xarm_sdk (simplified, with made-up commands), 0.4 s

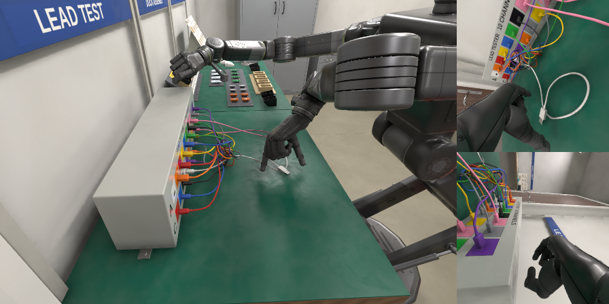R 731 -150 184, 83 31 -47, -13 92 38, 6, tips 17 32 106, 18 62 108, 6 43 74, -10 40 66, -21 39 59. L 409 105 29, -6 40 -91, -99 -15 0, 71, tips 15 12 123, 15 -104 124, 6 -44 74, -10 -40 66, -21 -39 60. Base. Camera 572 622 431, -2 -83 -56, -100 4 -2
right.set_servo_cartesian([730.8, -150.5, 183.8, 141.3, 53.1, 155.5])
right.set_gripper_position(56)
right.move_thumb(17.2, 31.5, 106.4)
right.move_index(17.8, 62.3, 107.8)
right.move_middle(6.0, 43.3, 73.9)
right.move_ring(-9.6, 40.2, 66.2)
right.move_little(-21.4, 38.7, 59.3)
left.set_servo_cartesian([408.8, 104.8, 29.0, 179.8, 24.1, -81.5])
left.set_gripper_position(629)
left.move_thumb(14.8, 11.9, 123.1)
left.move_index(15.5, -104.3, 124.2)
left.move_middle(6.4, -43.8, 73.8)
left.move_ring(-9.9, -40.4, 66.4)
left.move_little(-21.1, -39.0, 59.7)
base.move(0.0, 0.0, 0.0)

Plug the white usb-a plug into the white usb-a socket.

right.set_servo_cartesian([730.8, -150.5, 183.8, 141.2, 53.1, 155.5])
right.set_gripper_position(54)
right.move_thumb(17.4, 30.9, 106.5)
right.move_index(17.9, 62.5, 107.5)
right.move_middle(5.7, 43.3, 73.5)
right.move_ring(-9.6, 40.3, 66.3)
right.move_little(-20.9, 38.8, 58.9)
left.set_servo_cartesian([410.8, 101.4, 33.1, 180.2, 25.9, -73.2])
left.set_gripper_position(457)
left.move_thumb(14.9, -4.2, 124.4)
left.move_index(14.5, -92.3, 125.5)
left.move_middle(6.4, -43.8, 73.9)
left.move_ring(-10.0, -40.4, 65.7)
left.move_little(-20.8, -38.9, 59.7)
base.move(0.1, 0.0, 0.0)
